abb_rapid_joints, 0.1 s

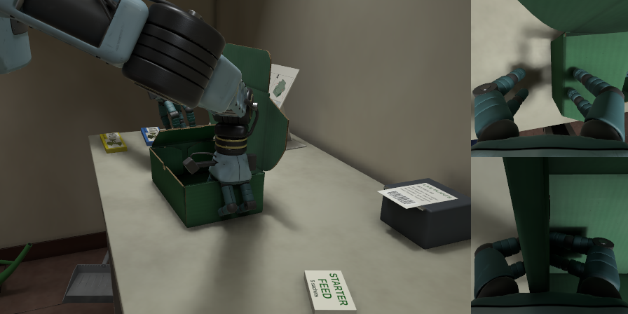R joints 64 28 -96 84 70 -72 -34, 444 -105 4, -5 -1 -100, -8 100 -1, 3, tips 19 -14 108, 19 5 107, -19 5 107, -19 -14 108. L joints 91 59 -118 122 -113 51 -17, 422 169 107, 22 -22 -95, 3 -97 23, 69, tips 19 43 129, 19 -43 129, -19 -43 129, -19 38 129. Torso joints 744. Base. Camera 193 -816 391, 33 88 -33, 94 -35 1
T_ROB_R: MoveAbsJ [64.1,27.9,-96.4,84.3,70.4,-72.1,-34.0], vmax, fine, tool0;
T_ROB_R: g_MoveTo 2.7;
T_ROB_R: Set_thumb [18.6,-14.3,107.6];
T_ROB_R: Set_index [18.6,4.7,107.5];
T_ROB_R: Set_middle [-18.6,4.5,107.4];
T_ROB_R: Set_ring [-18.6,-14.4,108.1];
T_ROB_L: MoveAbsJ [91.1,58.9,-117.7,121.8,-112.7,50.6,-16.6], vmax, fine, tool0;
T_ROB_L: g_MoveTo 69.4;
T_ROB_L: Set_thumb [18.6,42.6,128.9];
T_ROB_L: Set_index [18.6,-43.0,129.1];
T_ROB_L: Set_middle [-18.6,-43.1,129.3];
T_ROB_L: Set_ring [-18.6,38.5,129.1];
Set_torso [743.6];
Set_base [0.0,0.0,0.0];

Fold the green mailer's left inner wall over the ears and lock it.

T_ROB_R: MoveAbsJ [63.6,27.3,-96.4,82.8,71.3,-72.0,-35.2], vmax, fine, tool0;
T_ROB_R: g_MoveTo 0.0;
T_ROB_R: Set_thumb [18.7,-2.3,98.6];
T_ROB_R: Set_index [18.6,-10.0,92.6];
T_ROB_R: Set_middle [-18.6,-10.1,92.5];
T_ROB_R: Set_ring [-18.6,3.7,91.1];
T_ROB_L: MoveAbsJ [88.4,49.0,-117.3,118.0,-116.3,49.9,-8.1], vmax, fine, tool0;
T_ROB_L: Set_index [18.6,-42.8,129.8];
T_ROB_L: Set_middle [-18.6,-43.5,129.8];
T_ROB_L: Set_ring [-18.6,44.0,129.0];
Set_torso [742.5];
Set_base [0.0,-0.1,0.0];
